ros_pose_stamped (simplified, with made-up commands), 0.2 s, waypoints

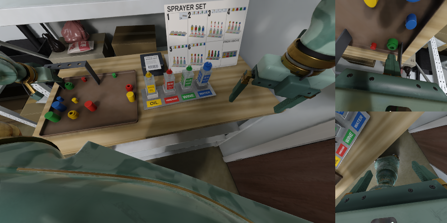R 398 -156 201, -1 0 -100, 0 -100 0, 110. L 370 635 75, 55 26 -79, -44 90 -1, 0. Base. Head 18 60. Camera 154 21 457, 48 15 -87, 31 -95 0
right_pose: {position: {x: 0.3976, y: -0.1562, z: 0.2013}, orientation: {x: 1.000, y: 0.000, z: -0.005, w: 0.001}}
right_gripper: {position: 0.1100}
left_pose: {position: {x: 0.3700, y: 0.6347, z: 0.0750}, orientation: {x: -0.218, y: 0.921, z: 0.067, w: 0.316}}
left_gripper: {position: 0.0000}
base: {forward: 0.0000, left: 0.0000, turn_left: 0.000}
head: {pan: 0.314, tilt: 1.046}

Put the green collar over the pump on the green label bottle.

right_pose: {position: {x: 0.3974, y: -0.1562, z: 0.2014}, orientation: {x: 1.000, y: 0.000, z: -0.005, w: 0.002}}
left_pose: {position: {x: 0.3700, y: 0.6369, z: 0.0716}, orientation: {x: -0.222, y: 0.919, z: 0.069, w: 0.317}}
left_gripper: {position: 0.0002}
base: {forward: 0.0000, left: 0.0001, turn_left: 0.000}
